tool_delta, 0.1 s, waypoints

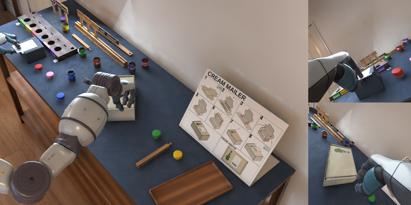R -136 1179 1152, 0 100 0, 55 0 84, 14, tips 21 41 153, 30 75 154, 6 76 154. L -738 1238 1631, 48 74 47, -55 67 -50, 5, tips 21 -46 154, 30 -71 155, 6 -72 155. Base. Camera 1324, 0 71 70, 100 0 0

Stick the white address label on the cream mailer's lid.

R500500500501500501500t501500500i500499500m500499501 L499501499500500500495t501493497i500510497m500507498 B500500500
